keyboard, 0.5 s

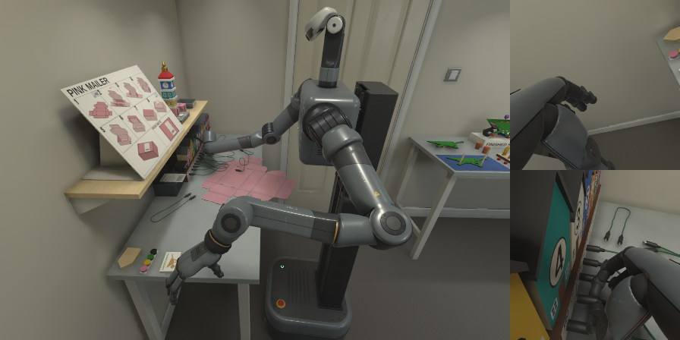R -328 718 1378, -45 89 4, 23 7 97, 0, tips 15 35 107, 25 55 110, 6 45 64, -14 43 57. L -149 568 401, 0 100 0, 94 0 35, 96, tips 17 13 122, 29 -106 123, 6 -107 125, -18 -107 121. Base. Camera 743, 0 51 86, 100 0 0

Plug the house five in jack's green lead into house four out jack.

R> a4 s1 thumb 1 -1 1 L> s1
